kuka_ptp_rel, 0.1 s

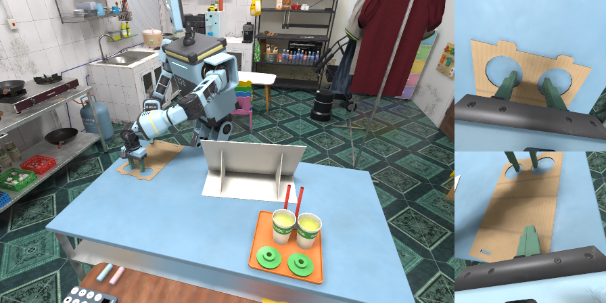R joints 40 12 -58 108 23 -60 19, 410 101 875, 40 64 -65, 76 -63 -15, 0. L joints 95 35 -103 70 89 -70 65, 565 267 856, 0 -1 -100, 48 -88 1, 52. Torso joints 485. Base. Camera 864 1356 1627, -53 -65 -54, -78 63 0

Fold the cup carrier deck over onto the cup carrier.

R: PTP_REL {A1 0.04, A2 -0.04, A3 0.00, A4 -0.08, A5 0.03, A6 0.01, A7 -0.02}
R: GRIP(0.3)
L: PTP_REL {A1 -0.20, A2 -0.05, A3 0.01, A4 -0.19, A5 -0.05, A6 0.14, A7 -0.10}
